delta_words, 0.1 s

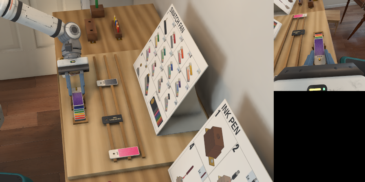R -217 950 1217, 15 66 -73, -98 2 -19, 35. Camera 1003, 0 61 79, 100 0 0

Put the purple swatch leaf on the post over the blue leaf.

R down 6 close 10
